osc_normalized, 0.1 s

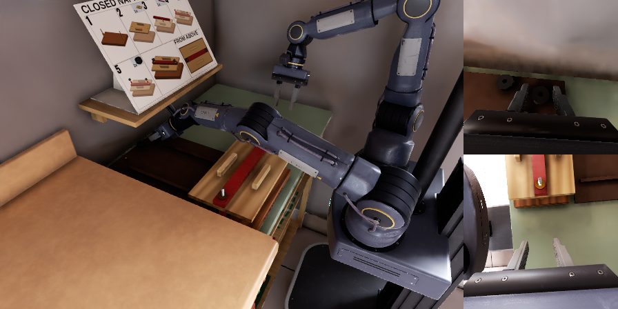R 412 -105 186, 1 34 -94, 100 -2 1, 44. L 839 59 29, 78 0 -62, 0 -100 0, 43. Base. Camera 161 797 680, 35 -71 -61, -89 -45 1

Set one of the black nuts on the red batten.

[0.000, 0.000, 0.000, 0.000, 0.000, 0.000, 0.20, 0.000, 0.000, 0.000, 0.000, 0.000, 0.000, 0.32, 0.000, 0.000, 0.000]
